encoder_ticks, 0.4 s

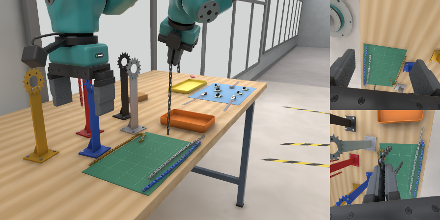R joints -29 36 94 -51 61 -45, 674 -71 265, 34 -30 -89, -93 -23 -28, 5. L joints -8 32 86 -22 67 -71, 662 280 227, -1 0 -100, 100 3 -1, 94. Camera 276 618 377, 50 -81 -32, -85 -53 1
1717,2454,3123,1473,2742,1532,5,1959,2408,3024,1802,2813,1239,94

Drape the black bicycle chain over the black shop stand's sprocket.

1721,2445,3116,1347,2758,1549,0,1959,2408,3024,1802,2813,1239,94
